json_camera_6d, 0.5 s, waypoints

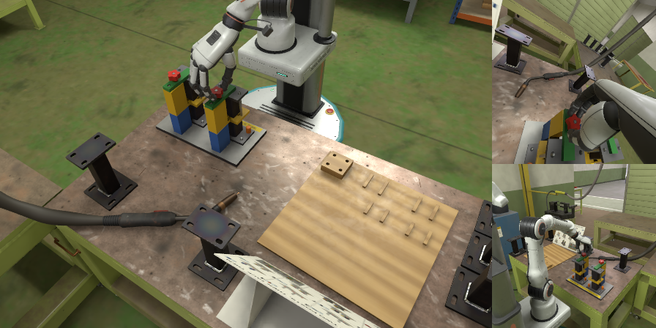R -84 -220 1169, 4 65 76, -85 42 -31, 30, tips 11 41 175, 32 88 177, 4 96 179, -17 87 173, -40 90 155. Base. Camera 981, -5 -65 -76
{"arm": {"position": [-0.084, -0.220, 1.169], "rotation": [0.518, 0.637, -0.571, -0.855, 0.418, -0.309], "gripper": 0.030, "thumb": [0.011, 0.041, 0.175], "index": [0.032, 0.088, 0.177], "middle": [0.004, 0.096, 0.179], "ring": [-0.017, 0.087, 0.173], "little": [-0.040, 0.090, 0.155]}, "base": [0.000, 0.000, 0.000]}

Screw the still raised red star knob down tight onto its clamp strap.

{"arm": {"position": [-0.086, -0.221, 1.171], "rotation": [0.520, 0.636, -0.569, -0.853, 0.421, -0.309], "gripper": 0.050, "thumb": [0.020, 0.031, 0.176], "index": [0.030, 0.103, 0.178], "middle": [0.006, 0.102, 0.178], "ring": [-0.017, 0.101, 0.173], "little": [-0.039, 0.105, 0.155]}, "base": [0.000, 0.000, 0.000]}
